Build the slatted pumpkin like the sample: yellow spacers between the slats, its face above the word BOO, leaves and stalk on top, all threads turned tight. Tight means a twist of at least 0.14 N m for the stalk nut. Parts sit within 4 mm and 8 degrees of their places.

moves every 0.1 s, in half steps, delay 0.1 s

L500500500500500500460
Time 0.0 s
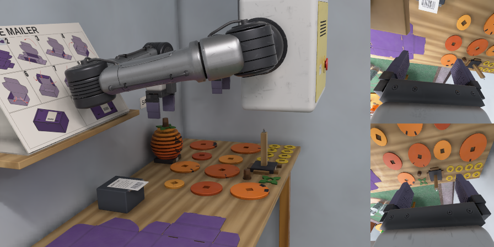C514 R532568663500600500537500593094e610503680 L479568570500600500538500593094e444532497

L503498510500506500460
L509492525500514502460
L517484550502528504500
L526478575502542504500
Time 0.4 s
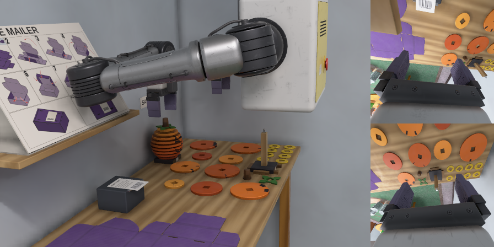C514 R532568663500600500537500593094e610503680 L480567573499600500544500590090e444531500

L532474595502552504460
L538470604505558505460
L538472606507560505500
L538474608506562503500
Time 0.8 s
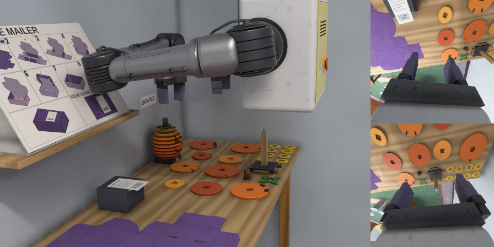C514 R532568664500600500537500593094e610503680 L487562593497600503574500567054e449527518

L538480606506558503500
L535484600506554503500
L529490581506544503500
L522496558504532501500
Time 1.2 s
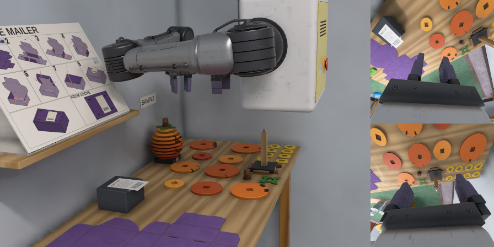C514 R532568664500600500537500593094e610503680 L495558614497600508595500533036e458523536

L512500531502518500500
L504500512502508500500
L498500502
hold
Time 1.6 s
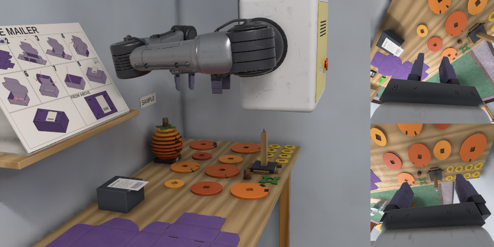C514 R532568663500600500537500593094e610503680 L497558620498599510598500521036e463522542

hold
B500499496
B500497486
B500495472
